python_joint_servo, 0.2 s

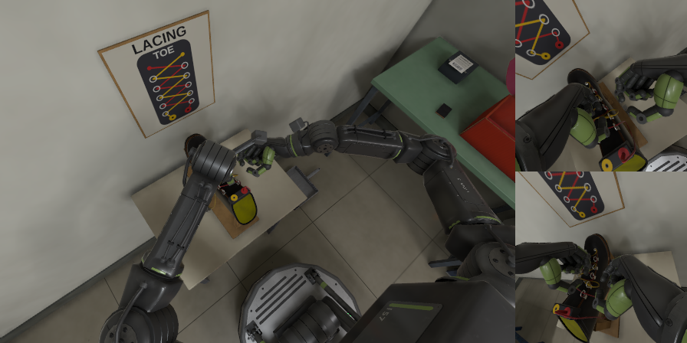R joints 61 47 -66 103 77 -40 78, 524 -48 181, -13 86 -49, 96 0 -27, 6, tips 17 32 106, 18 62 107, 6 44 74, -10 40 66, -22 39 59. L joints 79 17 -70 83 65 -86 57, 537 -2 182, -29 -13 -95, -95 14 27, 5, tips 17 -32 106, 18 -62 108, 6 -43 74, -10 -40 66, -21 -39 60. Torso joints 231. Base. Camera 314 154 800, 27 -34 -90, -62 -78 11
right.servo_j([1.072, 0.815, -1.156, 1.799, 1.341, -0.698, 1.362])
right.gripper.move(0.006)
right.move_thumb(0.017, 0.032, 0.106)
right.move_index(0.018, 0.062, 0.107)
right.move_middle(0.006, 0.044, 0.074)
right.move_ring(-0.010, 0.040, 0.066)
right.move_little(-0.022, 0.039, 0.059)
left.servo_j([1.379, 0.305, -1.213, 1.456, 1.127, -1.495, 0.995])
left.gripper.move(0.005)
left.move_thumb(0.017, -0.032, 0.106)
left.move_index(0.018, -0.062, 0.108)
left.move_middle(0.006, -0.043, 0.074)
left.move_ring(-0.010, -0.040, 0.066)
left.move_little(-0.021, -0.039, 0.060)
torso.move(0.231)
base.move(0.000, 0.000, 0.000)

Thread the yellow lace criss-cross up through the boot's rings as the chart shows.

right.servo_j([1.031, 0.829, -1.143, 1.809, 1.327, -0.632, 1.366])
right.move_thumb(0.017, 0.032, 0.107)
right.move_middle(0.006, 0.043, 0.074)
right.move_ring(-0.010, 0.041, 0.066)
left.servo_j([1.378, 0.307, -1.213, 1.457, 1.126, -1.494, 0.997])
left.gripper.move(0.006)
left.move_thumb(0.018, -0.032, 0.106)
left.move_middle(0.006, -0.043, 0.075)
left.move_ring(-0.010, -0.040, 0.065)
left.move_little(-0.021, -0.040, 0.059)
